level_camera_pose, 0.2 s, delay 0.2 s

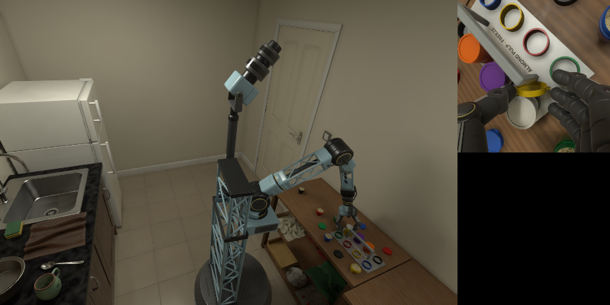R 908 1200 1022, 14 91 -39, -87 31 40, 53, tips 0 -40 176, 30 36 178, 0 37 178, -30 36 178. Base. Camera 1261, 4 53 85, 100 -7 0
R727800506514591461413531540053t500500500i500500500m500500500r500500500 B500500500

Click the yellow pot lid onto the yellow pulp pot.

R727800505514590460410529533054t500499500
